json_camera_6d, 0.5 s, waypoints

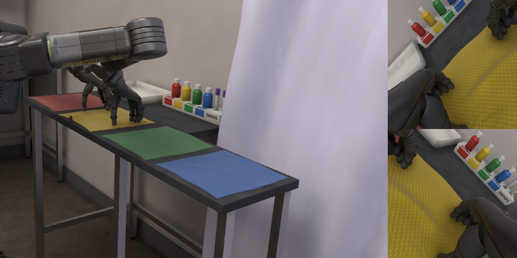R -239 -32 1567, -9 96 27, 60 -16 78, 70, tips 15 4 124, 21 89 125, 4 89 125, -12 90 121, -27 88 109. L -360 -80 1698, -8 96 27, -87 6 -48, 70, tips 15 -4 124, 21 -89 125, 4 -90 125, -12 -90 121, -27 -88 109. Base. Camera 445, 7 -96 -28
{"right": {"position": [-0.239, -0.032, 1.567], "rotation": [-0.794, -0.229, 0.563, 0.602, -0.164, 0.782], "gripper": 0.070, "thumb": [0.015, 0.004, 0.124], "index": [0.021, 0.089, 0.125], "middle": [0.004, 0.089, 0.125], "ring": [-0.012, 0.090, 0.121], "little": [-0.027, 0.088, 0.109]}, "left": {"position": [-0.360, -0.080, 1.698], "rotation": [0.479, 0.274, -0.834, -0.874, 0.059, -0.483], "gripper": 0.070, "thumb": [0.015, -0.004, 0.124], "index": [0.021, -0.089, 0.125], "middle": [0.004, -0.090, 0.125], "ring": [-0.012, -0.090, 0.121], "little": [-0.027, -0.088, 0.109]}, "base": [0.000, 0.000, 0.000]}

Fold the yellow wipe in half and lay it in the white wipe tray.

{"right": {"position": [-0.240, -0.024, 1.568], "rotation": [-0.794, -0.228, 0.563, 0.602, -0.165, 0.782], "gripper": 0.071, "thumb": [0.015, 0.003, 0.125], "index": [0.021, 0.089, 0.125], "middle": [0.004, 0.089, 0.125], "ring": [-0.012, 0.089, 0.121], "little": [-0.027, 0.091, 0.108]}, "left": {"position": [-0.360, -0.072, 1.700], "rotation": [0.480, 0.275, -0.833, -0.873, 0.060, -0.483], "gripper": 0.071, "thumb": [0.015, -0.004, 0.124], "index": [0.021, -0.089, 0.125], "middle": [0.004, -0.089, 0.125], "ring": [-0.012, -0.090, 0.121], "little": [-0.028, -0.091, 0.109]}, "base": [0.000, 0.000, 0.000]}
